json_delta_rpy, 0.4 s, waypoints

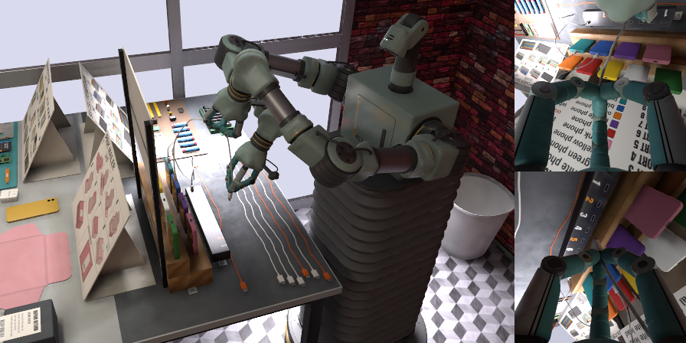R 491 -116 194, 49 -11 -86, 84 -20 50, 2, tips 0 -9 146, 9 5 147, -7 3 147. L 528 -112 401, 11 -46 -88, -25 84 -47, 0, tips 0 7 134, 7 -4 134, -6 -4 134. Base. Camera 1034 944 1116, -41 -70 -59, -87 49 3

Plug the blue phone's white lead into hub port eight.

{"right": {"position": {"x": 0.7, "y": 0.6, "z": 0.6}, "rotation": {"roll": 2.1, "pitch": -0.7, "yaw": 0.0}, "grip": 0.00, "thumb": {"thumb_x": 0.0, "thumb_y": 9.0, "thumb_z": -3.2}, "index": {"index_x": -11.0, "index_y": -5.7, "index_z": -6.1}, "middle": {"middle_x": 11.1, "middle_y": -5.6, "middle_z": -6.1}}, "left": {"position": {"x": -0.6, "y": -5.6, "z": -4.2}, "thumb": {"thumb_x": 0.0, "thumb_y": -7.1, "thumb_z": -5.2}, "index": {"index_x": -8.3, "index_y": 4.9, "index_z": -6.3}, "middle": {"middle_x": 7.9, "middle_y": 5.1, "middle_z": -6.0}}, "base": {"forward": 0.0, "left": 0.1, "turn_left": 0.0}}
